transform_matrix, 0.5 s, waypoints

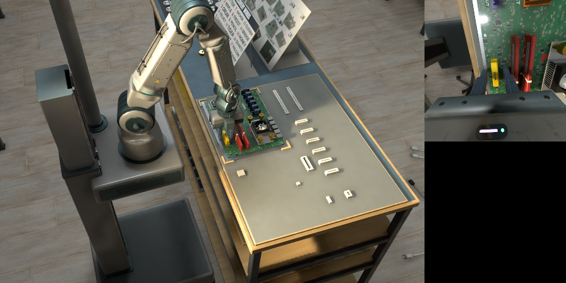R 359 2 50, -1 0 -100, 100 -2 -1, 32. Base. Camera -25 -1017 1257, 20 63 -75, 95 -32 -1
matrix: 0.024 1.000 -0.005 0.359 1.000 -0.024 0.002 0.002 0.002 -0.005 -1.000 0.050; gripper: 0.032
base: 0.000 0.000 0.000

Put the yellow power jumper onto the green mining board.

matrix: 0.024 1.000 -0.017 0.359 1.000 -0.024 0.005 0.002 0.005 -0.018 -1.000 0.071; gripper: 0.040
